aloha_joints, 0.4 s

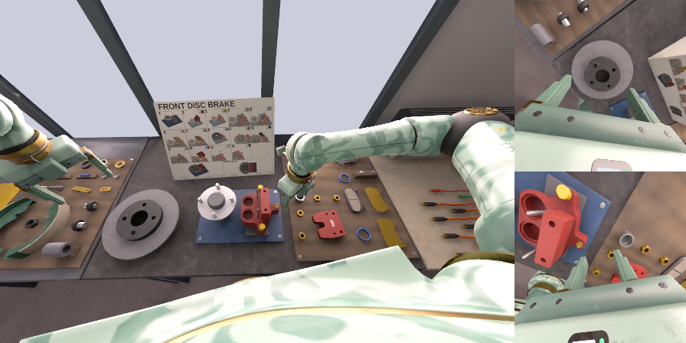R joints 78 47 -99 124 98 -95 78, 346 -175 107, -1 1 -100, 51 -86 -1, 48. L joints 117 66 -122 107 124 -93 100, 431 367 224, -1 0 -100, 57 -82 0, 100. Torso joints 396. Base. Head -12 54. Camera 119 -15 595, 57 -12 -81, -21 -98 0
[2.050, 1.153, -2.124, 1.869, 2.157, -1.617, 1.745, 0.91, 1.365, 0.814, -1.723, 2.160, 1.716, -1.654, 1.355, 0.43, 0.396, 0.000, 0.000, 0.000, -0.208, 0.943]

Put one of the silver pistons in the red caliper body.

[2.050, 1.153, -2.125, 1.869, 2.157, -1.617, 1.745, 0.91, 1.261, 0.914, -1.692, 2.004, 1.630, -1.535, 0.921, 0.43, 0.396, 0.000, 0.000, 0.000, -0.208, 0.943]
